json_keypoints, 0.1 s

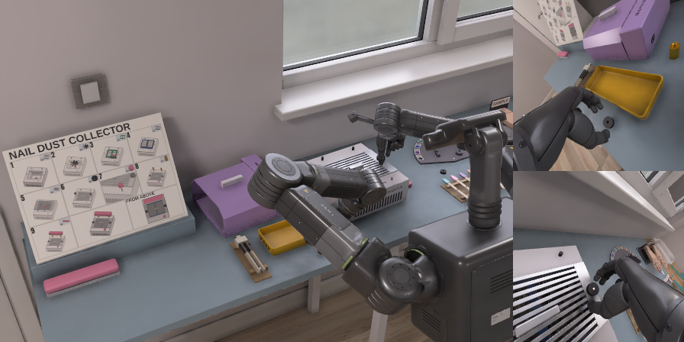R 647 -176 104, 0 0 -100, 66 -75 0, 38, tips 15 20 124, 23 74 125, 6 74 126, -10 40 66, -21 40 59. L 448 157 47, 0 0 -100, -49 -87 0, 42, tips 15 -19 124, 24 -75 125, 7 -76 125, -10 -40 66, -21 -38 59. Base. Camera -550 809 1099, 75 -34 -57, -43 -90 -2
{"right": {"points": [647.0, -175.1, 224.1, 627.6, -153.6, 104.1, 665.7, -197.5, 104.2], "thumb": [14.9, 20.4, 124.4], "index": [23.5, 73.5, 125.4], "middle": [6.3, 73.6, 125.5], "ring": [-9.7, 40.2, 66.1], "little": [-21.1, 39.7, 59.0]}, "left": {"points": [448.0, 157.2, 167.1, 433.0, 130.4, 47.0, 463.4, 184.3, 47.1], "thumb": [15.2, -18.5, 124.0], "index": [23.8, -75.2, 125.1], "middle": [6.6, -75.6, 125.4], "ring": [-9.8, -40.1, 65.8], "little": [-21.4, -38.5, 59.2]}, "base": [0.0, 0.0, 0.000]}

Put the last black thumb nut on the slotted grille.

{"right": {"points": [646.9, -175.1, 223.9, 627.4, -153.4, 103.9, 665.7, -197.5, 104.0], "thumb": [14.5, 20.3, 124.5], "index": [23.6, 74.0, 125.3], "middle": [6.1, 74.0, 125.6], "ring": [-9.7, 40.0, 66.0], "little": [-21.3, 38.7, 59.9]}, "left": {"points": [448.0, 158.2, 145.7, 433.2, 131.4, 25.6, 463.5, 185.4, 25.7], "thumb": [15.4, -18.6, 124.0], "middle": [6.7, -74.9, 125.4], "ring": [-9.9, -40.2, 65.8], "little": [-21.0, -38.5, 58.6]}}
